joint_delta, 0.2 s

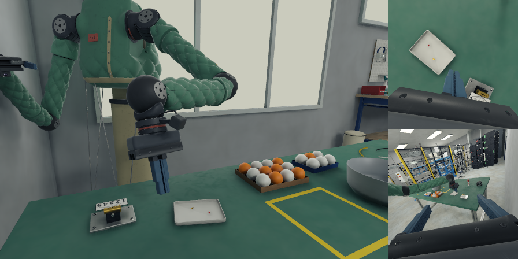R joints 5 16 -9 132 -106 64 -33, 596 -45 339, 35 93 -13, 93 -36 -5, 110. L joints 30 50 -34 89 -141 84 67, 808 550 65, 22 22 -95, 73 -69 0, 2. Torso joints 821. Camera 1213 698 295, -96 -18 -23, -19 98 0

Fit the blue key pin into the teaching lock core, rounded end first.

R500500500500499500500500 L471531473574435407444502
